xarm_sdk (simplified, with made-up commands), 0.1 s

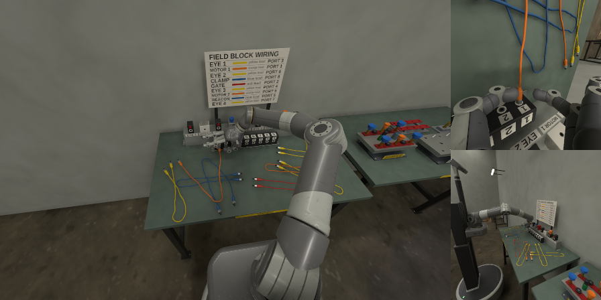R 716 75 71, 3 57 -82, -1 82 57, 24, tips 0 -25 158, 30 122 160, 0 23 161, -30 125 157. Base. Head -8 47. Camera 19 145 815, 67 -9 -73, -14 -99 0
arm.set_servo_cartesian([716.3, 75.4, 71.0, 145.3, 1.8, 179.7])
arm.set_gripper_position(137)
arm.move_thumb(0.0, -24.9, 158.1)
arm.move_index(30.3, 121.7, 159.7)
arm.move_middle(0.0, 22.9, 160.6)
arm.move_ring(-30.3, 124.6, 157.2)
base.move(0.0, 0.0, 0.0)
head.move(-7.9, 47.1)

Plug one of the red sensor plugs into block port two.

arm.set_servo_cartesian([683.8, 61.9, 89.4, 150.8, 1.8, 185.4])
arm.set_gripper_position(138)
arm.move_thumb(0.0, -25.3, 158.1)
arm.move_index(30.3, 125.1, 156.2)
arm.move_middle(0.0, 23.0, 160.5)
arm.move_ring(-30.3, 124.5, 157.3)
